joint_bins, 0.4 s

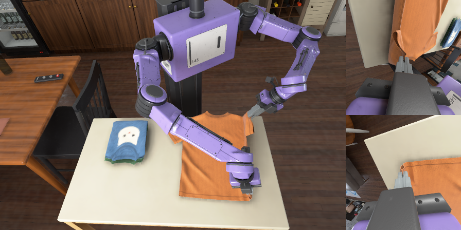R joints 95 27 64 63 -49 -67 81, 657 -158 59, 15 24 -96, -53 -80 -28, 2. L joints 72 41 103 104 -44 -93 53, 419 39 123, -32 -48 -82, -45 -69 57, 3. Torso joints 691. Base. Camera 856 -489 894, -60 24 -76, 46 88 -9

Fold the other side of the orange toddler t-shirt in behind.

128 145 130 145 123 143 119 0 154 103 108 140 107 122 175 0 128 128 128 128
